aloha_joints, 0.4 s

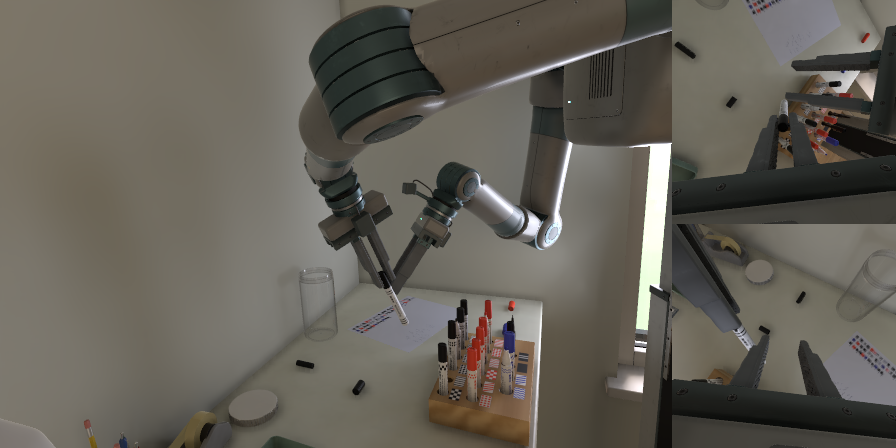R joints -1 15 -34 133 -4 -92 36, 463 -111 208, 56 11 -82, 5 -99 -10, 46. L joints 76 18 -102 95 98 -65 9, 485 -36 251, -32 -26 -91, -82 -41 40, 17. Torso joints 921. Base. Camera 476 742 530, 12 -97 -21, -99 -11 -8
[1.334, 0.322, -1.775, 1.656, 1.719, -1.134, 0.161, 0.13, -0.023, 0.268, -0.589, 2.325, -0.062, -1.602, 0.630, 0.36, 0.921, 0.000, 0.000, 0.000]

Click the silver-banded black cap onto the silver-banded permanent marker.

[1.402, 0.365, -1.839, 2.004, 1.398, -1.113, 1.245, 0.07, 0.210, 0.137, -0.405, 2.059, 0.190, -1.781, 0.688, 0.36, 0.920, 0.000, 0.000, 0.000]
